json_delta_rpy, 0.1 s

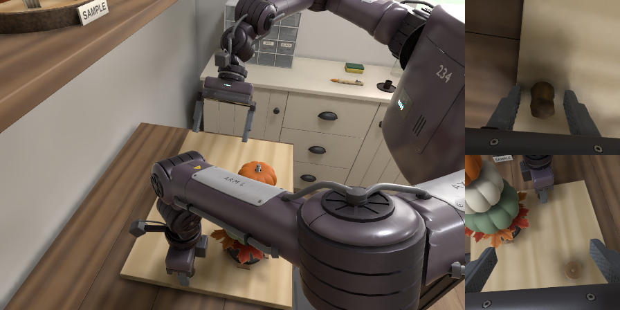R 511 -38 251, 10 63 -77, 99 -15 0, 110. L 549 194 41, 0 0 -100, 0 -100 0, 50. Camera 445 497 649, 5 -75 -66, -99 -11 5

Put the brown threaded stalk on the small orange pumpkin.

{"left": {"position": {"x": 0.2, "y": 0.8, "z": -1.0}, "grip": 0.11}}
